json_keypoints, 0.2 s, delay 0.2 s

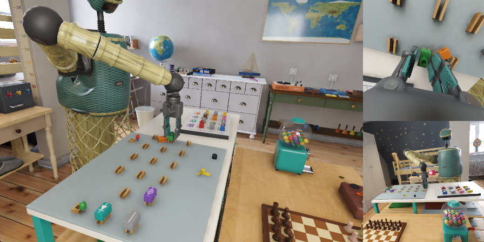R 712 -78 53, 0 0 -100, -93 -38 0, 35. Base. Camera 1306 -755 441, -59 73 -34, 77 64 5
{"arm": {"points": [711.9, -78.0, 172.8, 737.7, -67.5, 52.9, 686.8, -88.3, 52.7]}, "base": [0.0, 0.0, 0.000]}

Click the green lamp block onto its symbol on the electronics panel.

{"arm": {"points": [710.9, -78.4, 171.5, 721.5, -74.0, 51.6, 703.0, -81.5, 51.4]}}
